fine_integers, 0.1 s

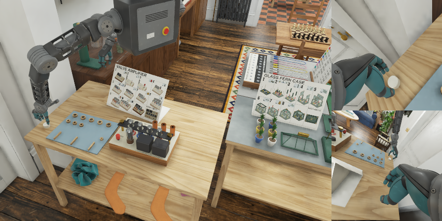R 378 76 1054, 0 -1 -100, -17 99 -1, 34, tips 15 22 125, 24 72 126, 7 71 126, -10 40 66. L 291 603 872, -2 0 -100, -98 -21 2, 54, tips 15 -12 124, 23 -81 125, 6 -82 125, -10 -40 66. Base. Camera -1074 827 1936, 57 -53 -63, -66 -75 3
37804,7627,105410,2705,-31298,124,3404,1471,2246,12453,2386,7162,12575,651,7136,12558,-978,4012,6554,29095,60339,87186,24349,-19636,-193,5396,1486,-1241,12411,2348,-8112,12533,633,-8162,12546,-993,-4006,6579,0,0,0

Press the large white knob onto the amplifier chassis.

37799,7631,105406,2704,-31295,117,3405,1428,2194,12454,2378,7183,12574,655,7146,12560,-980,4046,6551,29107,60427,86634,24410,-19599,-198,5398,1501,-1180,12405,2346,-8129,12534,630,-8165,12542,-991,-4006,6588,-3,2,-3
